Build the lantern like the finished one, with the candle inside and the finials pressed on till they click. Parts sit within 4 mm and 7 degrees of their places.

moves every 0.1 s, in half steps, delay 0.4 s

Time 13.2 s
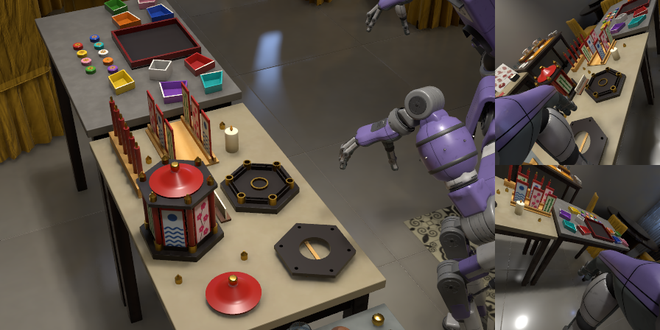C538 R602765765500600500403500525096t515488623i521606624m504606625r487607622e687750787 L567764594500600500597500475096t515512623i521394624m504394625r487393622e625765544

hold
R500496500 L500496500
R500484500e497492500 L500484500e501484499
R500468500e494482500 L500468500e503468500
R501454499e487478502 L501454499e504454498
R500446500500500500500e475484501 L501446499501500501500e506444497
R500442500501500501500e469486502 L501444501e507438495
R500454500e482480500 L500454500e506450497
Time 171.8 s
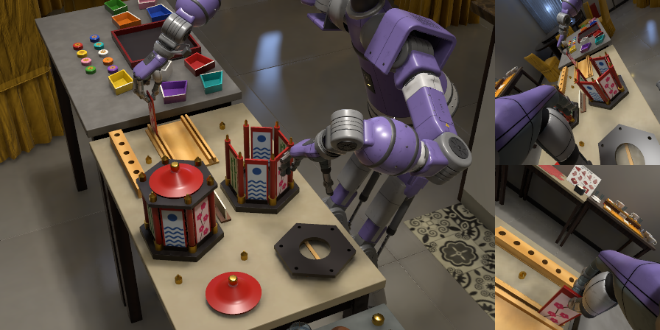C538 R420789709500600500409500459000t516541624i522557624m504557624r490540566e487716775 L530760574500600500570500429096t515512623i521394624m504394625r487393622e604747575

R500496500
R500478500
R500458500
R500446500
R500448500
R500468500
hold
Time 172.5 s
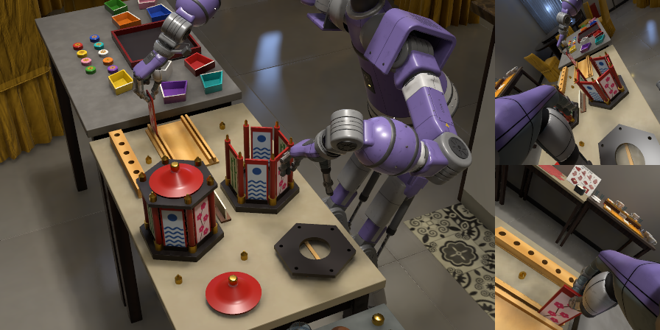C538 R420786709500600500409500459000t516543623i522558625m504557623r490540566e488715776 L530760574500600500570500429096t515512623i521394624m504394625r487393622e604747575

hold
R515500486500506500500
R531500472501514501500
R554502452501524501500
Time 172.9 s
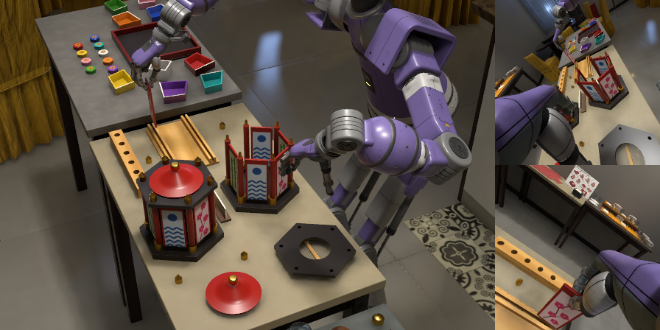C538 R420778709500600500409500459000t516543623i522558625m504557623r490540566e489713777 L530760574500600500570500429096t515512623i521394624m504394625r487393622e604747575

R571504440500532500500e484486467
R580506432500536500500e478488453
R581504431500536503500e474486439
R580506432500536503500e472490426
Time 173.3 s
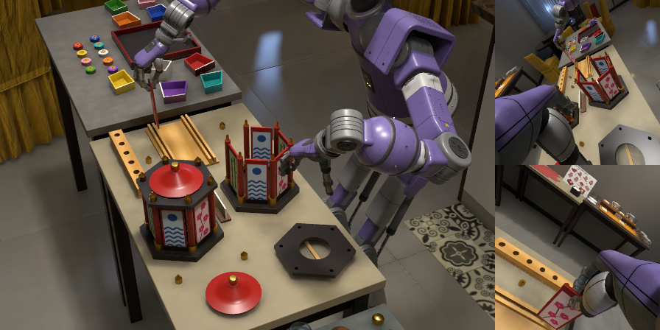C538 R423778707500600500407500463000t516543623i522558625m504557623r490540566e488712776 L530760574500600500570500429096t515512623i521394624m504394625r487393622e604747575

R579504431499536501500e473488414
R581508431500536500500
R580504429500536500500
R579504431499536501500
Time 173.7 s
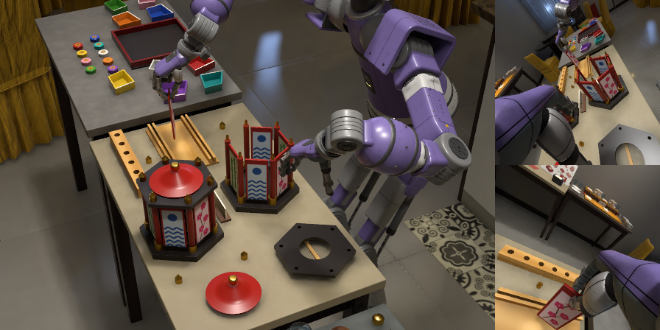C538 R439779693498600500401498487000t516543623i522558625m504557623r490540566e484710767 L530760574500600500570500429096t515512623i521394624m504394625r487393622e604747575

R580504432499536501500e494506387
R581506431499538501500e501510385
R579504431499536501500e512508382
R573506437500532500500e520498394
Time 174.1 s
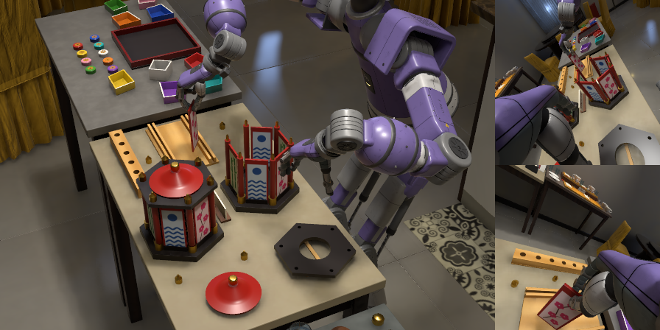C538 R458780677497600501401497516000t516543623i522558625m504557623r490540566e478709742 L530760574500600500570500429096t515512623i521394624m504394625r487393622e604747575

R565502446500528500500e526494405
R548502462500518500500e520498440
R535500473e515500460
R525500482
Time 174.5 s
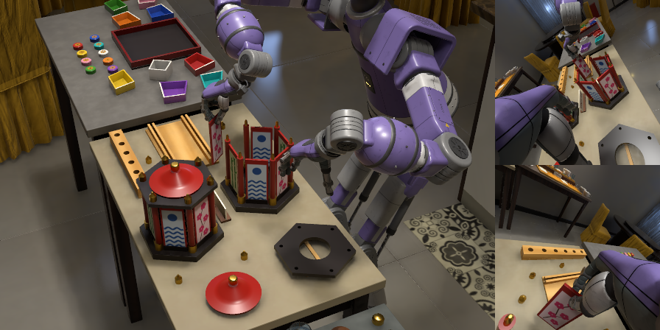C538 R475781662495600501409495541000t516543623i522558625m504557623r490540566e481710717 L530760574500600500570500429096t515512623i521394624m504394625r487393622e604747575

R519500485
R511500491
hold
hold
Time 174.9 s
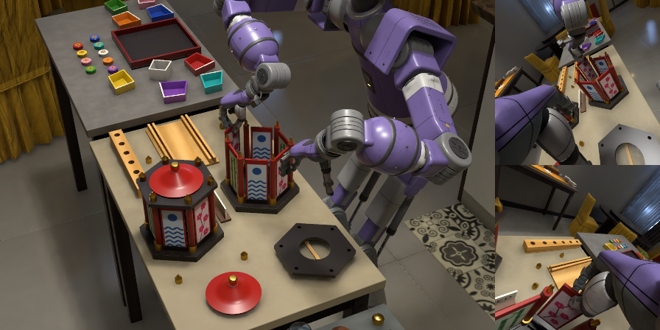C538 R485781655495600501414495551000t516543623i522559625m504557623r490540566e484710707 L530760574500600500570500429096t515512623i521394624m504394625r487393622e604747575

hold
hold
R497500500
R497502500
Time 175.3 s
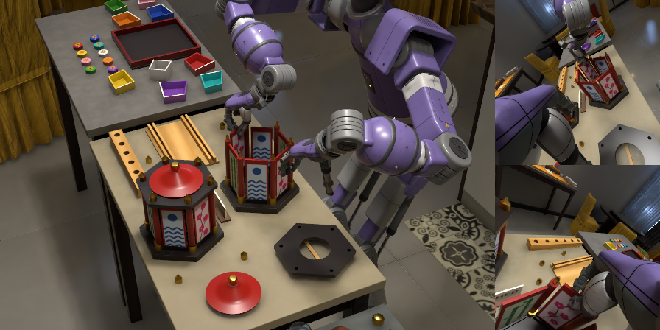C538 R487781653495600501414495551000t516543623i522559625m504557623r490540566e485711705 L530760574500600500570500429096t515512623i521394624m504394625r487393622e604747575

R497506500
R500512500
R500520500
R500524500
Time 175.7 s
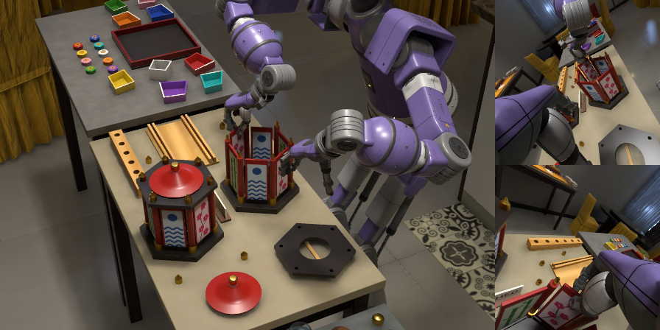C538 R486781653495600501414496551000t516543623i522559625m504557623r490540566e485711705 L530760574500600500570500429096t515512623i521394624m504394625r487393622e604747575

R500518500
hold
hold
Rt497492501i500503500m500504500
